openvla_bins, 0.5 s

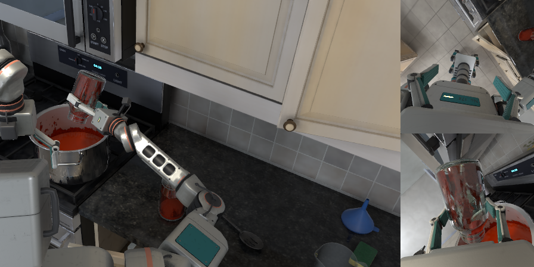R -412 -118 1522, -73 -51 47, 52 5 86, 95. L -437 82 1056, -10 79 60, 98 -3 20, 144. Camera 2115, 10 -79 -60

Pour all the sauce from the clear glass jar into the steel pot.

125 131 122 143 136 120 133 128 128 128 128 128 128 255
